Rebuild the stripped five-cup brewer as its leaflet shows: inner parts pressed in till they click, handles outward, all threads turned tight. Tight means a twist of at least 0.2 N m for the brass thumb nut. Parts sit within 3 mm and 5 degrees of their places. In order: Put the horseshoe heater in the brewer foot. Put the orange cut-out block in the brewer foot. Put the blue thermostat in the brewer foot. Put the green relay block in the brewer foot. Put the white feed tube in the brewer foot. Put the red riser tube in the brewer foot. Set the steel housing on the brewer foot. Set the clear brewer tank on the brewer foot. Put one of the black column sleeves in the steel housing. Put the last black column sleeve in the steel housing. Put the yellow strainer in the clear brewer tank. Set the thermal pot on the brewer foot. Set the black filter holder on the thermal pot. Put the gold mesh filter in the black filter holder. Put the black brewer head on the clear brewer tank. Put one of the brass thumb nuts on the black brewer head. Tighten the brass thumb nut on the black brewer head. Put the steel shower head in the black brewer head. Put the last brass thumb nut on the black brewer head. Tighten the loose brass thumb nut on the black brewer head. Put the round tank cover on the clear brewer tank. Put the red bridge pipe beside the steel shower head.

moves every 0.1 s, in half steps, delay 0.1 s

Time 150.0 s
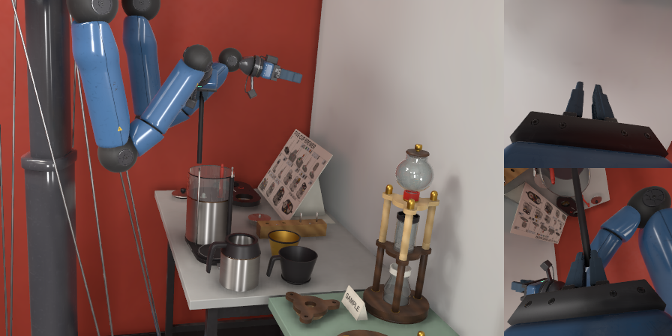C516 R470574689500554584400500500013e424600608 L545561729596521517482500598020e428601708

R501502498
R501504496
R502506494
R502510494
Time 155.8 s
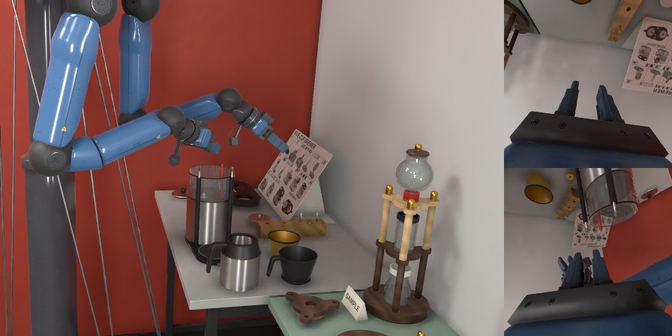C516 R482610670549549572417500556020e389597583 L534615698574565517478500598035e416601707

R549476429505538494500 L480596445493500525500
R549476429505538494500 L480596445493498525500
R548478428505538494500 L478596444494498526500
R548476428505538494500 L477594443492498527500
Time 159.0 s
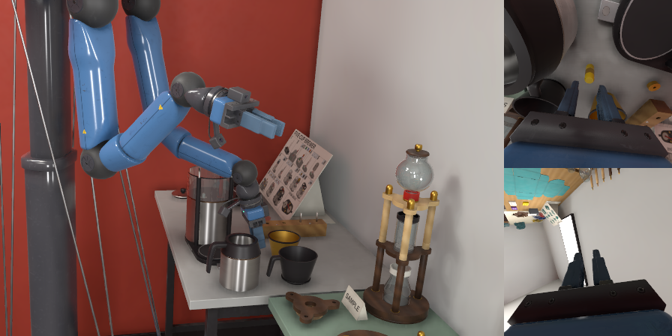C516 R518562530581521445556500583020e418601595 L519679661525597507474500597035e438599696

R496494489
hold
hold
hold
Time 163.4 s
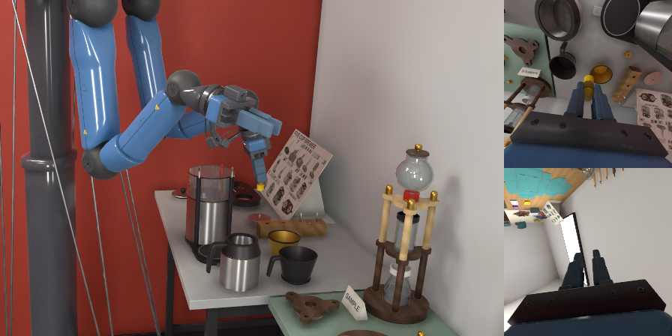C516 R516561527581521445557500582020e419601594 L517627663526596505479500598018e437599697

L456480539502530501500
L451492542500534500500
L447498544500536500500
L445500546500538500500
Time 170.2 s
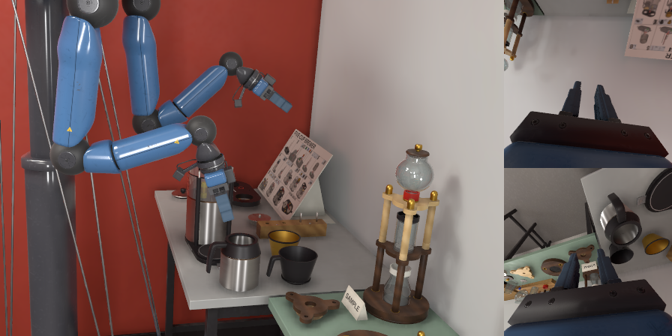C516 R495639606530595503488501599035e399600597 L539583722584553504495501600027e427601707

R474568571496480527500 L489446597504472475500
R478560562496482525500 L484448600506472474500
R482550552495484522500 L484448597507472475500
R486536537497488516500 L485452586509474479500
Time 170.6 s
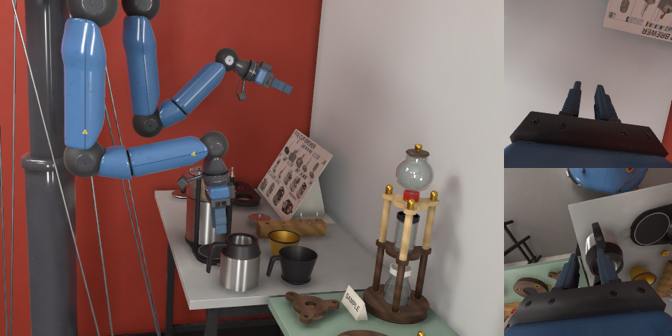C516 R489654621509600502473501596035e408601597 L538571743590536524474500597027e427601708

R491522524498494509500 L488458572507478482500
R497508510499498504500 L490470551504484488500
L492480532503490493500
L496490515
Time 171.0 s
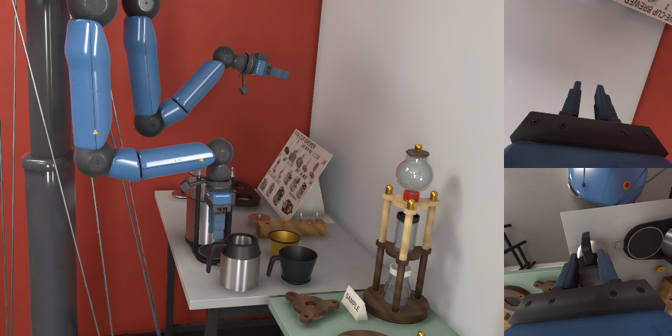C516 R487659627501600500468501595035e412601599 L535563758589524539460500592027e428601709

L499496504501498498500
hold
R500500500
hold
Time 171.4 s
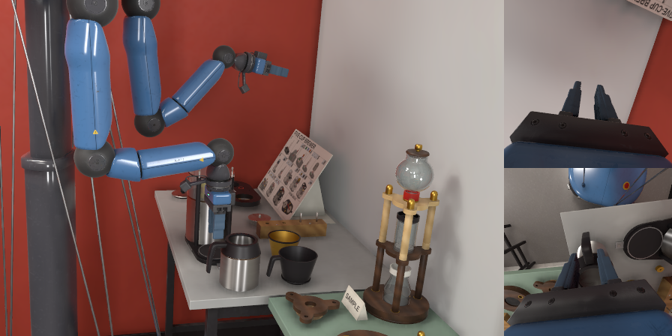C516 R487659627500600500468500595035e412601599 L535561761588521542457500590027e428601710

hold
R498504499500498500500
R498510499
R498518499500496500500
R500526497500494500500
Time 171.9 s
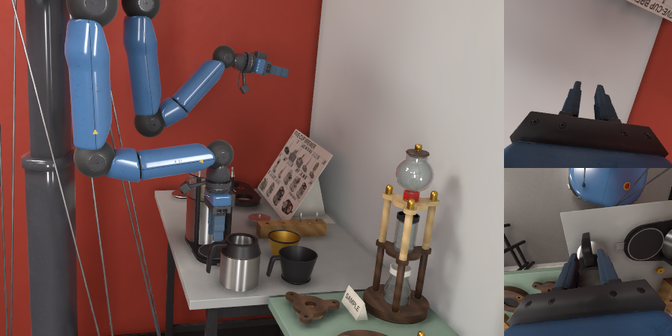C516 R487660627500600500467500594035e412601599 L535561761588521542457500590027e428601710

R500530497
R498530499
R498528499
R500526500
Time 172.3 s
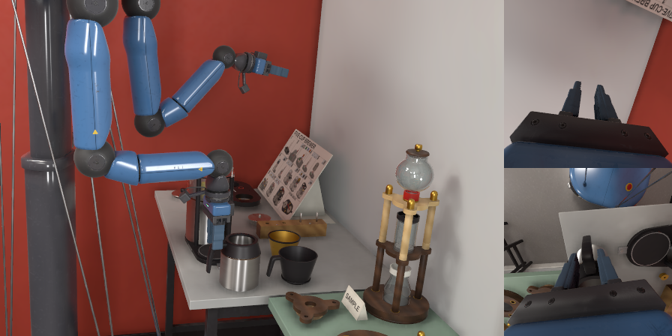C516 R487668627500600500464500593035e412601599 L535561761588521542457500590027e428601710

R500518500
R500512500
hold
hold
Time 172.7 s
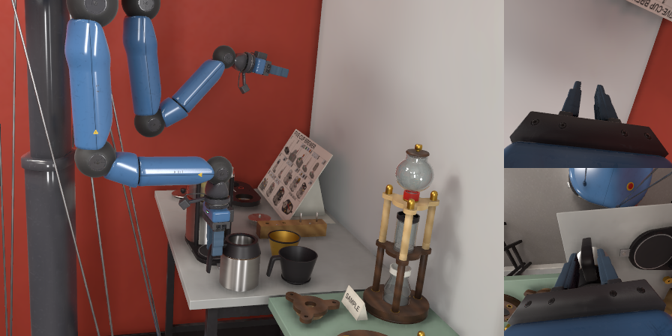C516 R487671627500600500464500593035e413601599 L535561761588521542457500590027e428601710

R500498500500500500465
hold
R500500500
hold
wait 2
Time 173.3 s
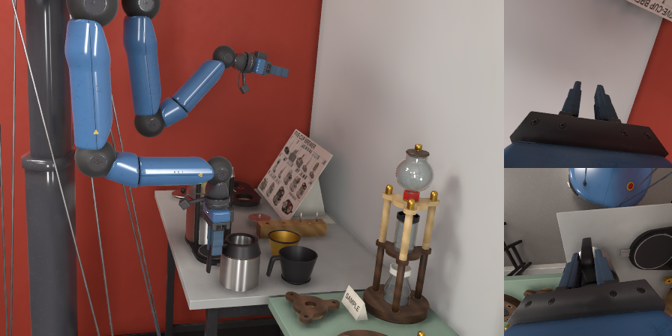C516 R487671627500600500464500593021e413601599 L535561761588521542457500590027e428601710

hold
hold
R500492500499498502500
R500484503499496502500
R502474507501490498500
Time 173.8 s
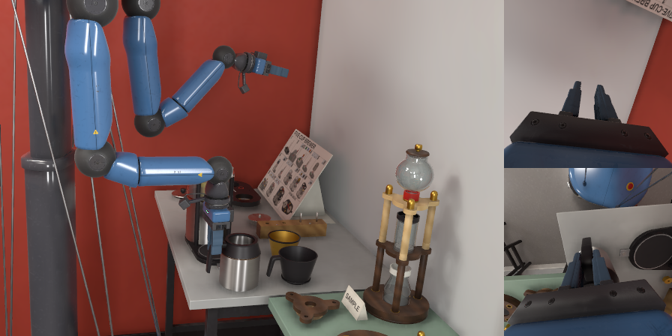C516 R487671626499600500464500593021e413601599 L535561761588521542457500590027e428601710

R504468511503484497500
R503468515501476498500
R504470521500468497500
R502476522500464497500
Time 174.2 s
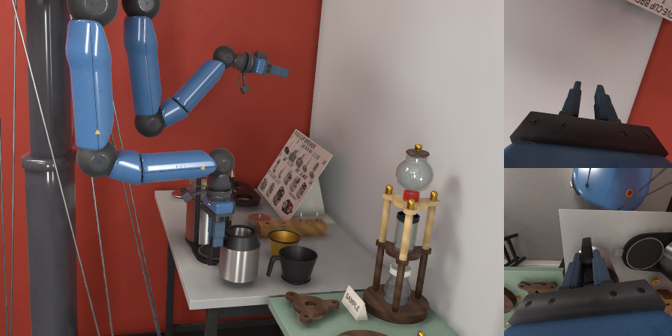C516 R487665629499600500453499588021e414601599 L535561761588521542457500590027e428601710

R504480524501464498500
R504482524501464498500
R506484525501464498500
R506488525501464498500
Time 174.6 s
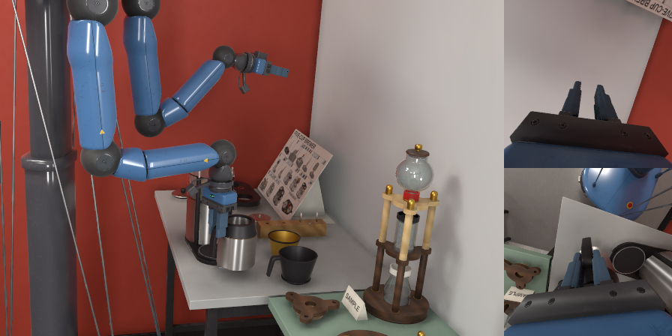C516 R488661634499600499430500571021e416601600 L535561761588521542457500590027e428601710

R504490527503464497500
R503494528503462497500
R503496528503462497500
R505496529501464498500
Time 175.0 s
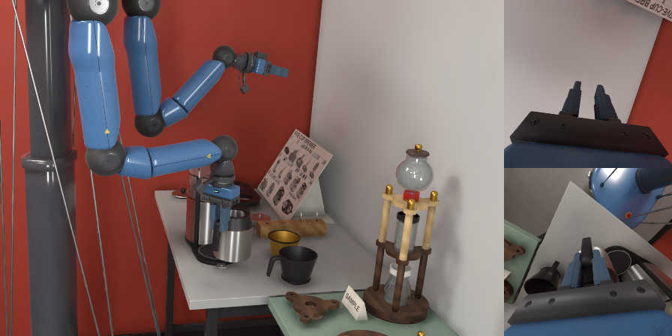C516 R489660640500600500413500549021e419601602 L535561761588521542457500590027e428601710

R505496529501464498500
R505498529503464500500
R506498528503464500500
R505496529503464500500
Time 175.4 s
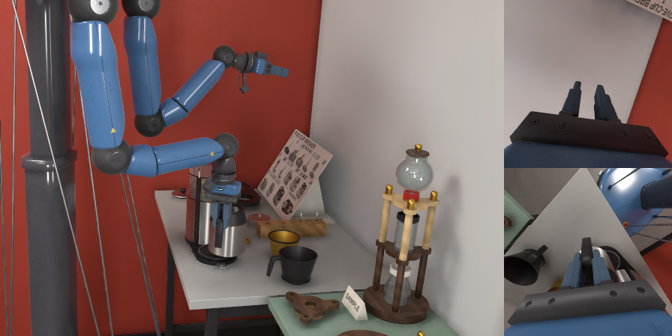C516 R490660646500600500402500522021e422600605 L535561761588521542457500590027e428601710

R503496528503464500500
R505498529504464498500
R504500527504466498500
R502500522501472498500
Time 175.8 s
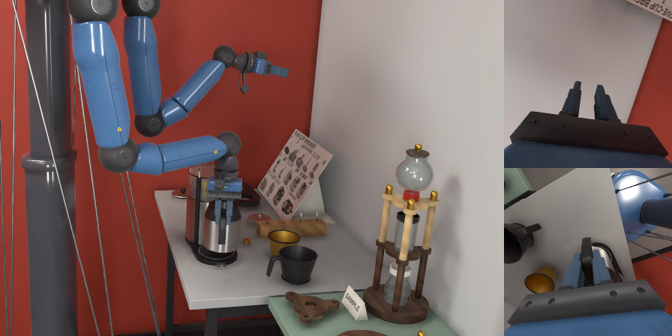C516 R491660652500600500400500493021e425600607 L535561761588521542457500590027e428601710

R502504517500478500500
R501506511503486500500
R501504506504492501500
hold
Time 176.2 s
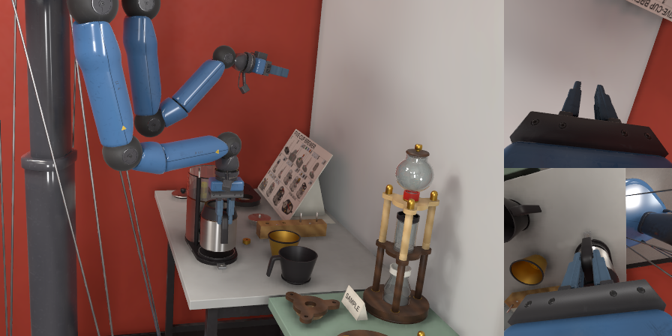C516 R492661656500600500403500476021e427599609 L535561761588521542457500590027e428601710

hold
hold
hold
R500500500
R497504500
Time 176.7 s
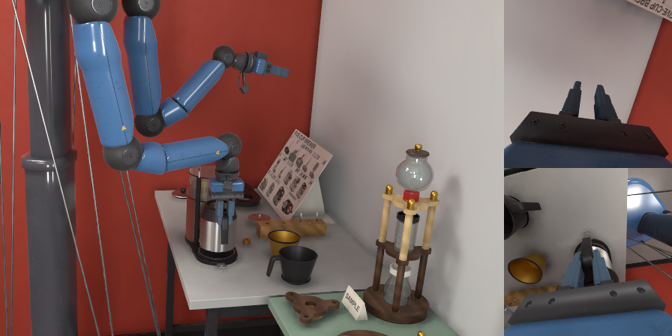C516 R492662656500600501403500475021e427599609 L535561761588521542457500590027e428601710

R497508500
R496512499
R498514499502500501500
R500514500
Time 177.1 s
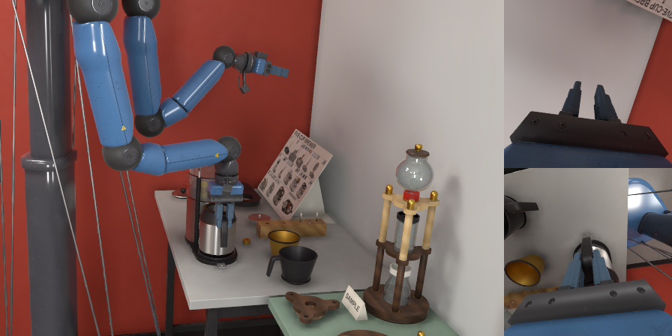C516 R492664656500600501403500475021e427599609 L535561761588521542457500590027e428601710

R500508500
R499504502
hold
hold
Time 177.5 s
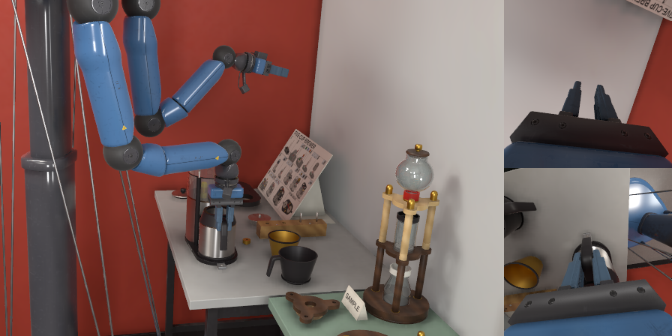C516 R492666656500600501403500475021e427599610 L535561761588521542457500590027e428601710

R500502500
hold
R500504500498500499510
R500504500498500499506 L500500500
hold
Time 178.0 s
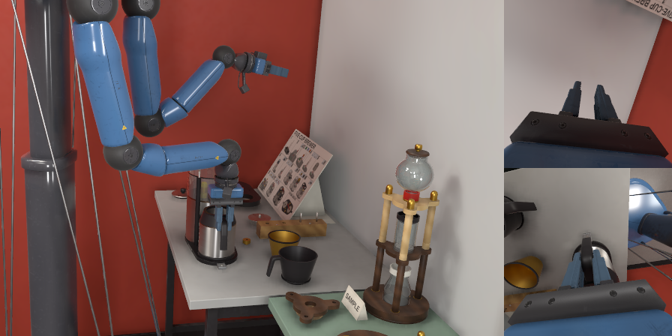C516 R492666656500600500403500475021e427599610 L535561761588521542457500590027e428601710

hold
hold
hold
hold
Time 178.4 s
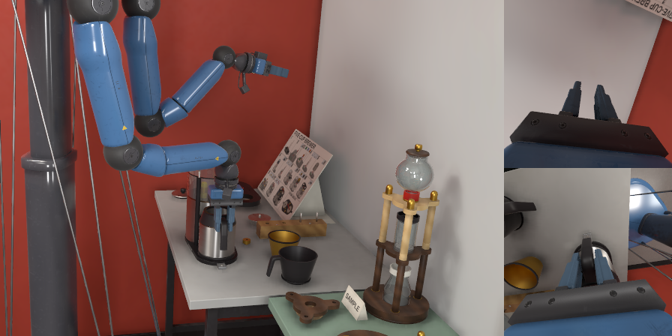C516 R492667656500600500403500475027e427599610 L535562761588521542457500590027e428601710

hold
hold
hold
R500490500
R500478500
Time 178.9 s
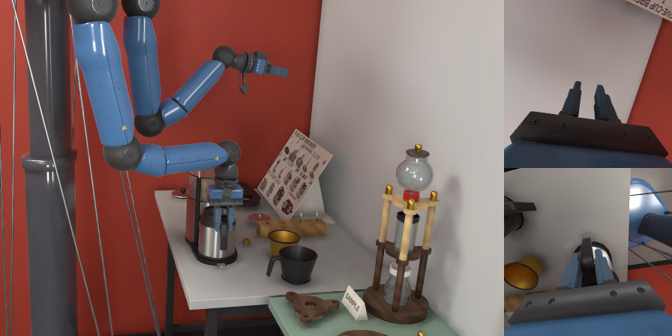C516 R492667656500600500403500475027e427599610 L535561761588521542457500590027e428601710

R499464502502504501500
R497452500502510501500
R500442500503516500500
R500436500504522501504
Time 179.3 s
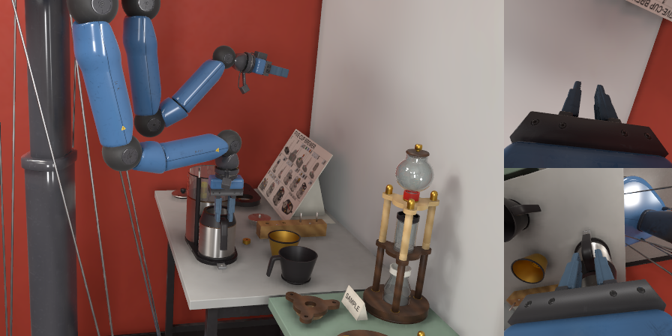C516 R491658656500600501402500480027e427599609 L535561761588521542457500590027e428601710

R500438500506528502500
R502442501507532501500
R508450499507534501500
R518460494507534501500
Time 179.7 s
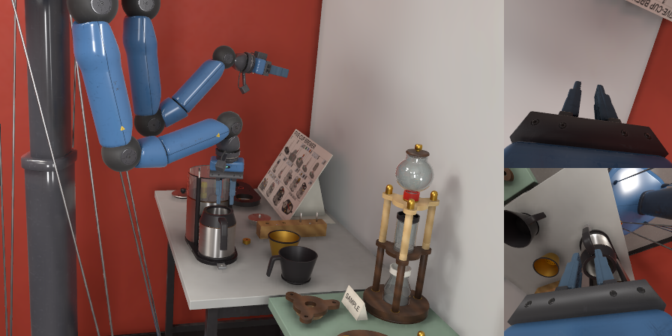C516 R492644656500600506400500502030e426599609 L535561761588521542457500590027e428601710

R531472487508534499500
R542484480507534498500
R550492476507534498500
R554498474507534498500
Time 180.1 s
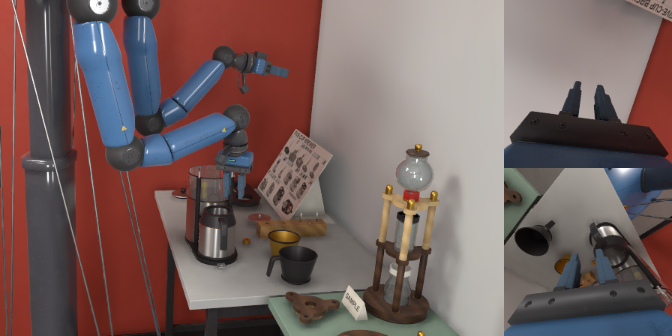C516 R499639653504599512404500528031e429599608 L535561761588521542457500590027e428601710

R555500473507534498500
R554502474507534495500
R552508477507536495500
R545516479505534497500
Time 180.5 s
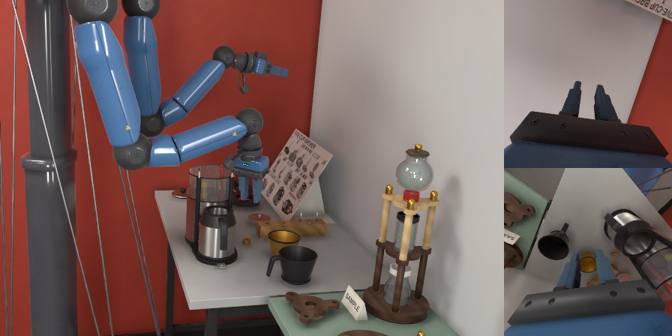C516 R512640647509598515415500552031e433598608 L535561761588521542457500590027e428601710

R537528483507534495500
R530540485505534494500
R523550488505534494500
R520554491505534494500
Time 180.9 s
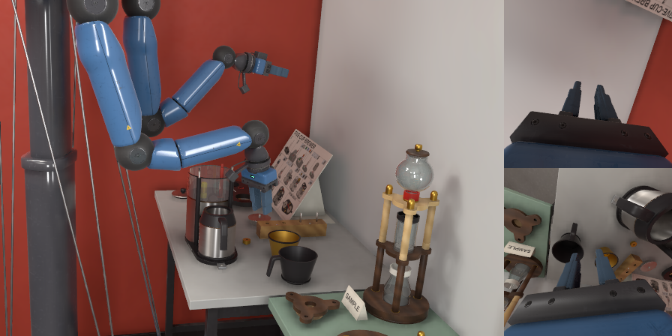C516 R519646644516597516429500570031e435598607 L535561761588521542457500590027e428601710

R520556491503534493500
R522556489503534493500
R519556489503534493500
R519554489503534493500
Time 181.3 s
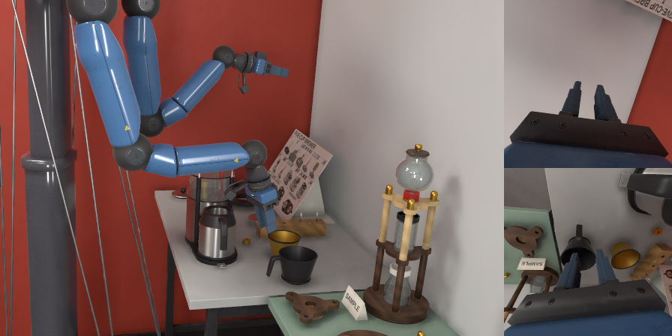C516 R524658642524596514450500586031e434598607 L535561761588521542457500590027e428601710

R518548491503530493500
R515540491502526494500
R511528493501518496500
R507516495500512497500
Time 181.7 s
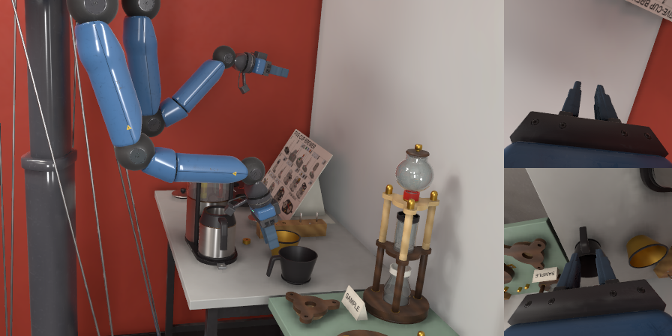C516 R527669639532594510471500596031e435598607 L535561761588521542457500590027e428601710

R503506500
R500502500
hold
hold
R500504500
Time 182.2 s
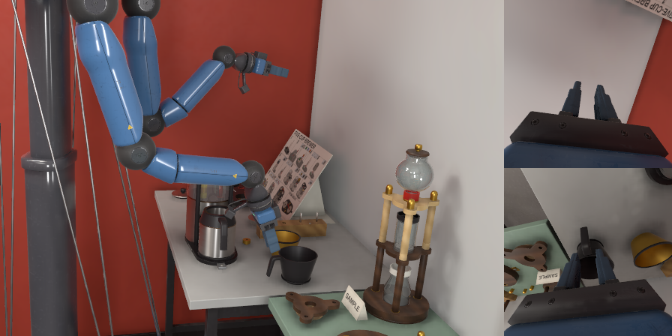C516 R528671639533594508476500597031e436597607 L535561761588521542457500590027e428601710

R500510497500498500500
R500516497500496500500
R498524496502494501500
R500528497
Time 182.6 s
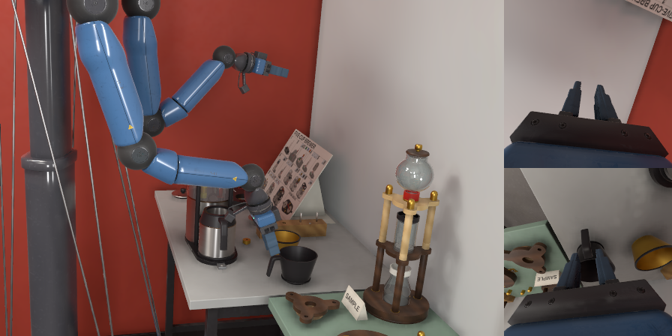C516 R528674639533594509474500597031e436597607 L535561761588521542457500590027e428601710

R500528497500498500500
R501526498
R500524500
R500518500
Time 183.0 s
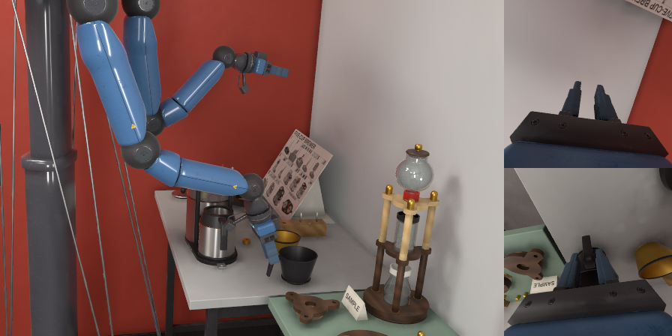C516 R528681638533594509473500596031e438597608 L535561761588521542457500590027e428601710

R498512499
hold
R500502500
R500500500500500500469
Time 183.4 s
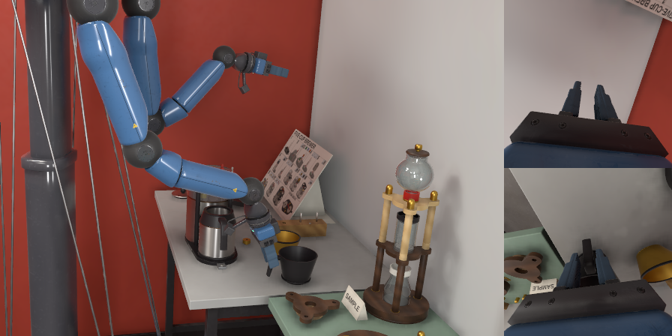C516 R528683638533594509473500596031e440596608 L535561761588521542457500590027e428601710

hold
hold
hold
hold
hold
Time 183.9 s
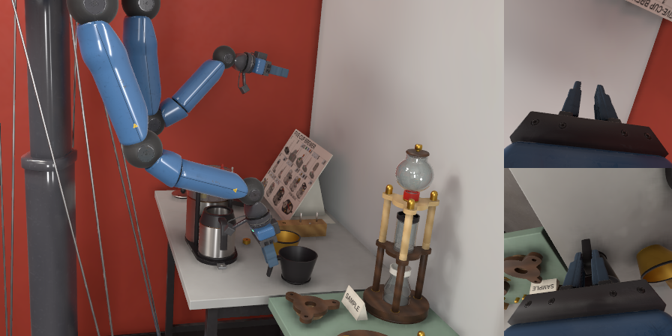C516 R528683638533594509473500596017e440596608 L535561761588521542457500590027e428601710

hold
hold
R499490502500498500500
R499480502500496500500
R496468502500492500500
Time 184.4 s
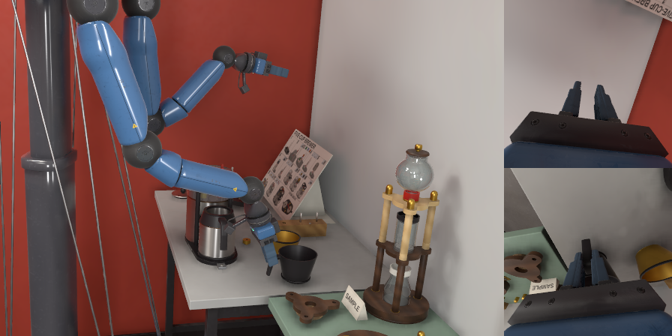C516 R528682638532594510472500596017e439596608 L535561761588521542457500590027e428601710

R492458504500484500500
R489448507501476498500
R488446508501470498500
R485446509500466500500
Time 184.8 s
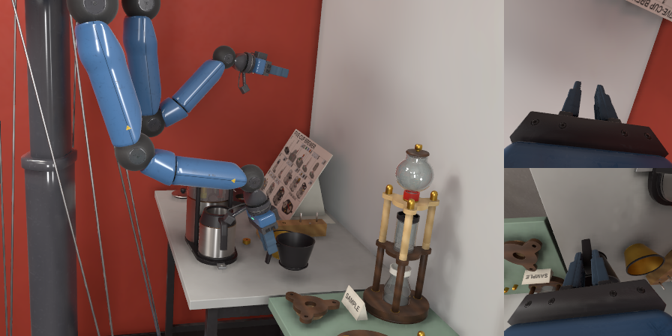C516 R526672639531594515458500591017e435598606 L535561761588521542457500590027e428601710

R485448509500464500500
R485448509500464500500
R485448509500466500500
R484448510500466500500
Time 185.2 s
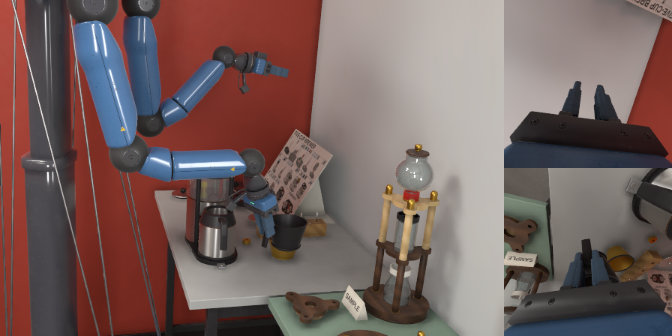C516 R523660641526594522435500576017e432599605 L535561761588521542457500590027e428601710

R484448510500464500500
R485448509500464500500
R482448509500464500500
R481452511500464500500
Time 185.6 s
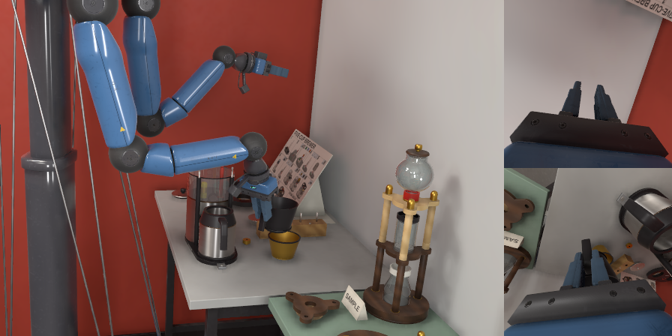C516 R520649643519594528417500556017e432599604 L535561761588521542457500590027e428601710

R478456511500464500500
R472466513501464498500
R463478517500464500500
R455488521500466500500
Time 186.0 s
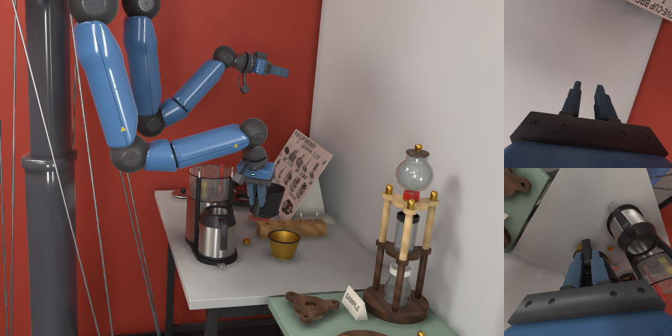C516 R514640646511594532405500530017e432598605 L535561761588521542457500590027e428601710

R452494525502464501500
R449500526502464501500
R449500526500464500500
R448500523500466500500
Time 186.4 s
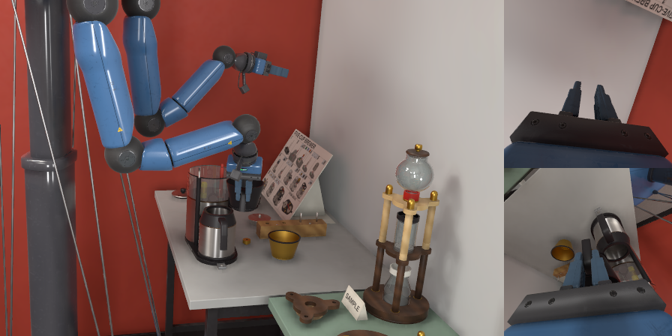C516 R503639651501594534400500503017e429599605 L535561761588521542457500590027e428601710

R451502522500468500500
R459504519502472501500
R469506513502478501500
R481508508500486500500
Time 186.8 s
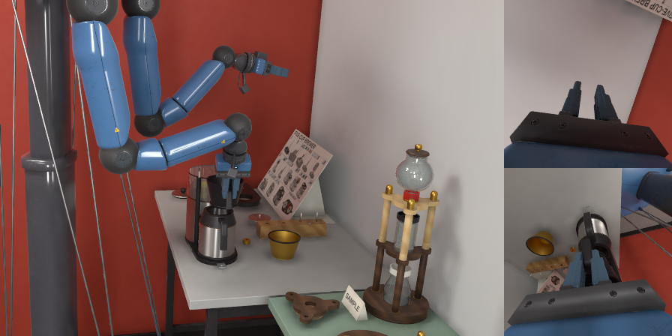C516 R494640656493594533402500480017e426600605 L535561761588521542457500590027e428601710

R491506505500494500500
R496504502
hold
hold
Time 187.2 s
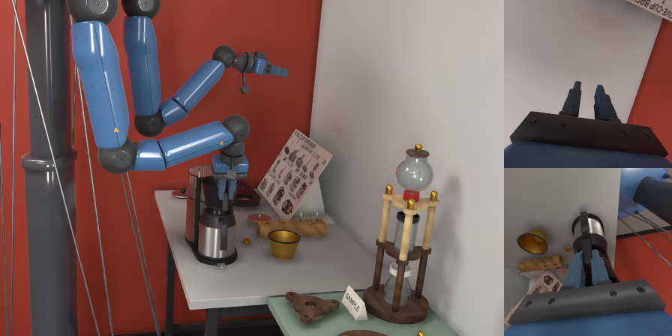C516 R491641657492594533403500476017e425600605 L535561761588521542457500590027e428601710

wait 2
R501500498
R501504498
R498510499
R498514499
R500514500
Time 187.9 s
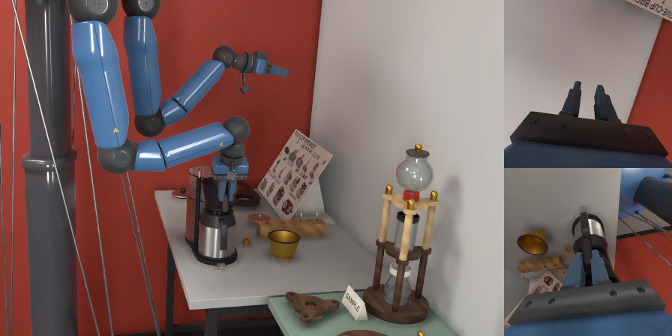C516 R492643656492594533403500476017e425600604 L535561761588521542457500590027e428601710

R501514498
R500512500
R500506500
R500502500
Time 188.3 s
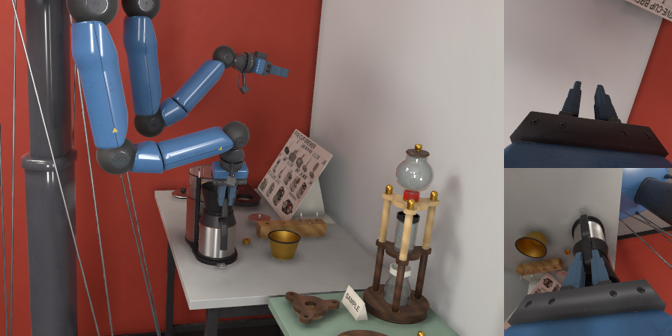C516 R492646656492594533403500476017e424600604 L535561761588521542457500590027e428601710

hold
hold
R500502500500500500510
R500502500500500500506
hold
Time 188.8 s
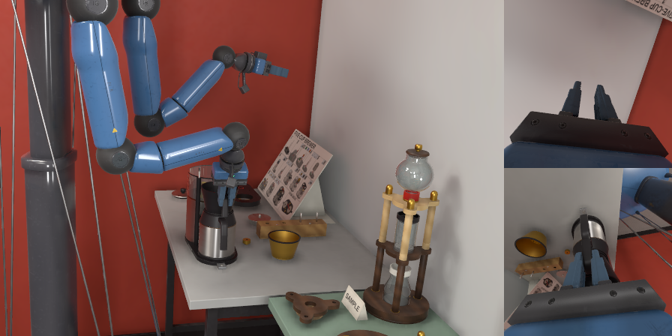C516 R492646656491594534403500476017e424600604 L535561761588521542457500590027e428601710

hold
hold
hold
hold
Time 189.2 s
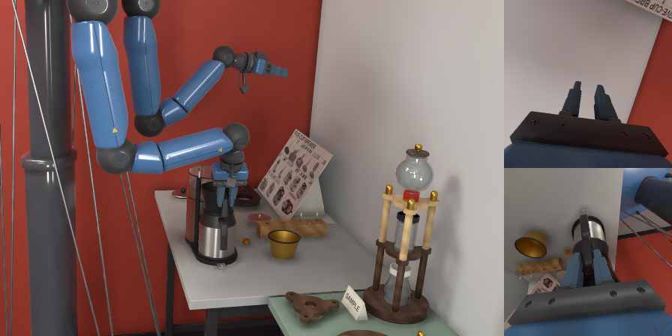C516 R492646656491594533403500476023e424600604 L535561761588521542457500590027e428601710

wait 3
R500490500 L501510493497502503500
R500478500 L503524484497504507527
R500460500503504500500 L504546470494508513500
R500448497504510501500 L505564455492512519500
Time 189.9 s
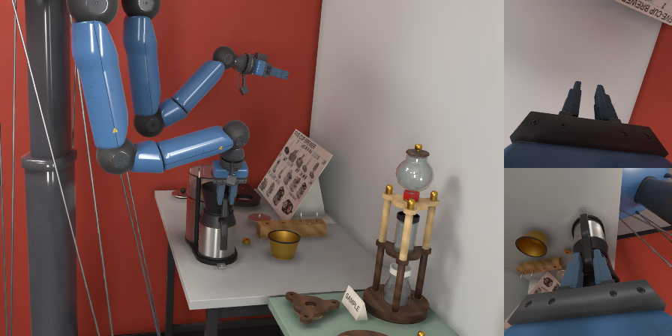C516 R492644656492594533403500476023e424600604 L535564759588524540458500591027e427601709

R502442488507518501500 L507580444490514525500
R505442478510524500500 L508592439489516530500
R509448463512530502500 L507596437491516531500
R513456452514534501500 L507596434491516531500
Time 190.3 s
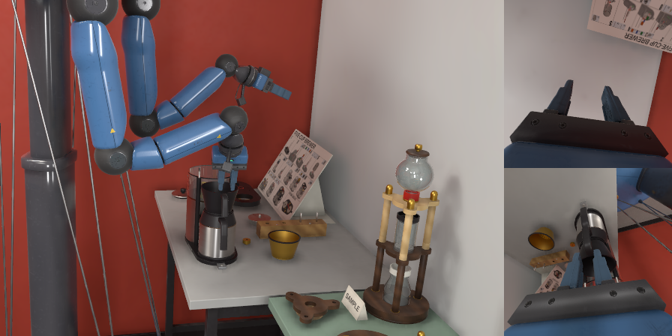C516 R492632654496592539401501488023e423600603 L537581748586542529468500595054e424601707

R514462444514534501500 L506596435491518531500
R512464440516534500500 L506594435492518532500
R513466439514534498500 L506594435492516532500
R515466440512534497500 L504594437495516532500
